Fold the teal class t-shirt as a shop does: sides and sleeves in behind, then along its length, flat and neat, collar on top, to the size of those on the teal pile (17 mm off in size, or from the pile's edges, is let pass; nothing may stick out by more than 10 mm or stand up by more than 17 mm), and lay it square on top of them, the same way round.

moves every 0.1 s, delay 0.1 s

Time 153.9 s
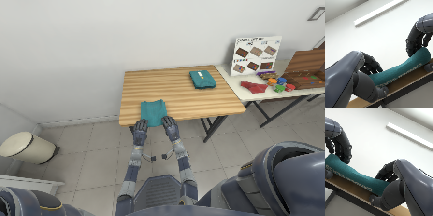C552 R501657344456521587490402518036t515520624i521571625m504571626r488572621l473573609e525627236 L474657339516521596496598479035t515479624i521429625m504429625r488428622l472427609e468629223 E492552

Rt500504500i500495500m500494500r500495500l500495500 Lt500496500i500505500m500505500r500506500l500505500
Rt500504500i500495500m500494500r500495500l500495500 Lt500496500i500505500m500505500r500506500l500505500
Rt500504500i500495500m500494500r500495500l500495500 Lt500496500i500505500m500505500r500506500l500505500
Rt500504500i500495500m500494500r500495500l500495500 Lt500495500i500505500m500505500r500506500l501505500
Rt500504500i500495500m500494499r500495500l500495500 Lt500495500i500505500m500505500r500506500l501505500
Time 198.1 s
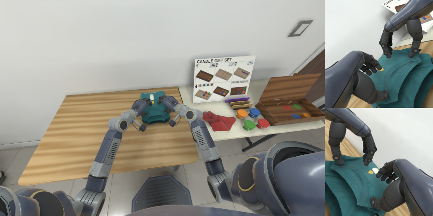C552 R500641361464585539442447562047t513517624i521579625m504580625r487580621l472582609e559633257 L477640356524585547461553425051t514486625i521421625m504420625r488420622l472418609e434632242 E492552

R500502490t503491500 L501500492t502503500
R499502491t503491500 L501500493
R499502492t504490500 L501500494t501501500
R500502493t504490501 L501500495t501500500
Rt504490501
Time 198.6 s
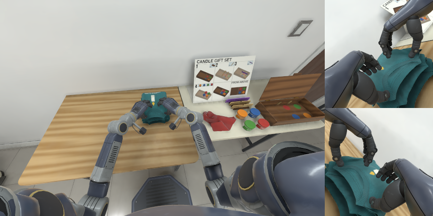C552 R500641358464585539442447562048t514516624i521579625m504580625r487580621l472582609e556633252 L477640353524585547461553425052t515488624i521421625m504420625r488420622l472418609e438633238 E492552

R499502497t504489501 Lt501500500
Lt500499500
hold
Rt504488500 L500499499t500499500
L499496499t500499500
L499493500
L499491500
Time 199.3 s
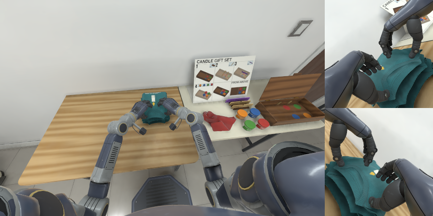C552 R500640357464585539442447562049t515516624i521579625m504580625r487580621l472582609e556633252 L477640353524585547461553425051t516487624i521421625m504420625r488420622l472418609e438633237 E492552

Rt503488500 L497490501
L493490504t499499500
Rt503487500 L490492507
L488494508
L488496509
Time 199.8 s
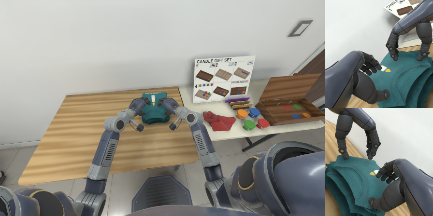C552 R500640357464585539442447562049t515515624i521579625m504580625r487580621l472582609e556633252 L474635355524585547461553425050t515486624i521421625m504420625r488420622l472418609e435632241 E492552

L488498509
L488499509
L489500508
Rt504487500 L491501507
L492502505
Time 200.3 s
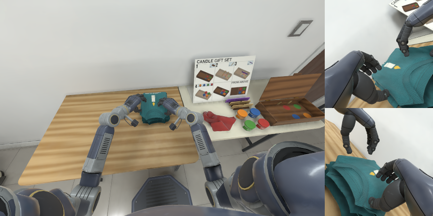C552 R500640357464585539442447562049t515515624i521579625m504580625r487580621l472582609e556633252 L468634360524585547461553425050t515486624i521421625m504420625r488420622l472418609e429631246 E492552

L494502504e492498504
Rt503486499
hold
hold
hold
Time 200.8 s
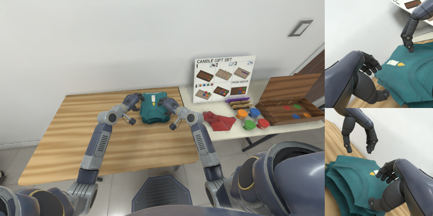C552 R500640357464585539442447562051t516514624i521579625m504580625r487580621l472582609e556633252 L465635362524585547461553425050t515486624i521421625m504420625r488420622l472418609e427630247 E492552

Rt503489500 L500500499
hold
Rt502490500
Rt502491500
Rt502492500 L501500499
L501502499
Rt503492501 L501504498
Rt503493501 L501504498
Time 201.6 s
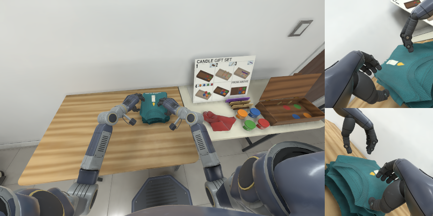C552 R500640357464585539442447562050t515514623i521579625m504580625r487580621l472582609e556633252 L465636362524585547461553425050t515486624i521421625m504420625r488420622l472418609e427630247 E492552

L501505498
L501506498
Rt502493500 L503506498
L504506498
Rt502493501 L505504498
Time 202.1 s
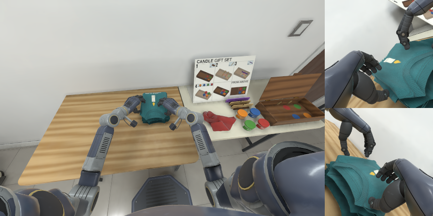C552 R500640357464585539442447562049t516515624i521579625m504580625r487580621l472582609e556633252 L466639361524585547461553425050t515486624i521421625m504420625r488420622l472418609e428630245 E492552

L507501499
L507500500
L507500500
L506500499t501500500
L506500499
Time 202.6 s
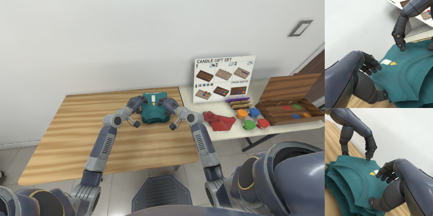C552 R500640357464585539442447562049t515515624i521579625m504580625r487580621l472582609e556633252 L469640361524585547461553425050t514486624i521421625m504420625r488420622l472418609e429631246 E492552

L505499500
L504499500
L503500499
hold
hold
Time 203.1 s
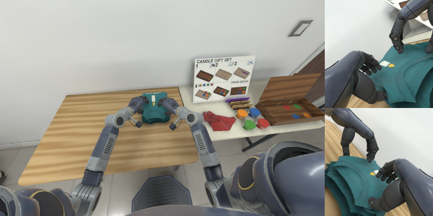C552 R500640357464585539442447562049t515515624i521579625m504580625r487580621l472582609e556633252 L472640361524585547461553425050t515485624i521421625m504420625r488420622l472418609e430631246 E492552

hold
Rt501492500
Lt501501500
L500500500
L500501500
hold
L500501499
L501502499
hold
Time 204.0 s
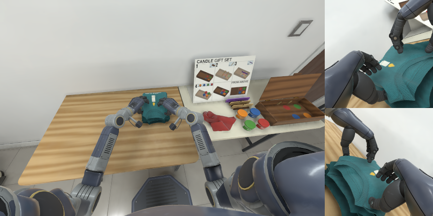C552 R500640357464585539442447562049t515515624i521579625m504580625r487580621l472582609e556633252 L471640361524585547461553425050t515486624i521421625m504420625r488420622l472418609e430631246 E492552

R499502498 L500500498t502501500
R499502497 L500501497
R499502496 L500501496
R499503496t502492501 L501501495
R499502496 L501501494
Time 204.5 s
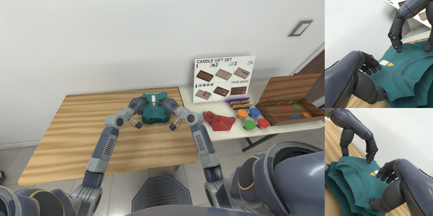C552 R500640356464585539442447562049t514515624i521579625m504580625r487580621l472582609e555633251 L471641360524585547461553425049t515485624i521421625m504420625r488420622l472418609e431631245 E492552

R498502495t503491501 L500501494
R498503494 L499501493
R498503494t504491500 L500501493t501504500
R498502494t504490500 L500501493t501505501
R498502494 L500501493t501506501
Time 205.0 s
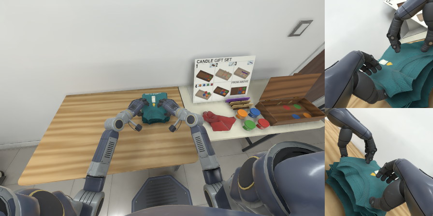C552 R499640355464585539442447562048t514516624i521579625m504580625r487580621l472582609e554633249 L471641357524585547461553425047t516483624i521421625m504420625r488420622l472418609e433632241 E492552

R498503495t504490500 L500501493
R498503495 L499502494t500508500
R498502495t505490500 L499502494
R498502495 L500502494t500510500
R498503495t505490500 L500502495
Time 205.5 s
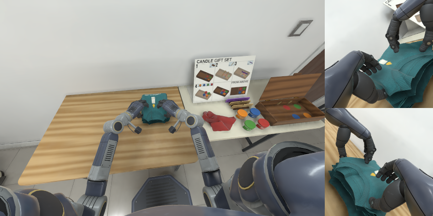C552 R499640353464585539442447562049t514515624i521579625m504580625r487580621l472582609e552633247 L471641355524585548461553425046t515482624i521421625m504420625r488420622l472418609e437633238 E492552

R498503496 Lt501511501
L499502498
Lt501512501
Lt501513500
Lt501514500
Rt504490501 L500499499
Lt501514500
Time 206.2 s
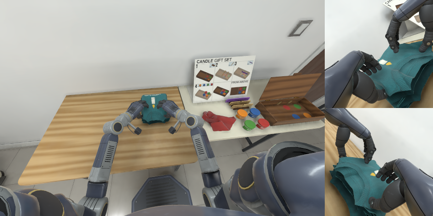C552 R499640353464585539442447562049t515515624i521579625m504580625r487580621l472582609e552633246 L471641354524585548461553425047t515483624i521421625m504420625r488420622l472418609e438633237 E492552

L499499499t501513500
L497499498
L496497499t501510500
L494497499t501507500
L491497498
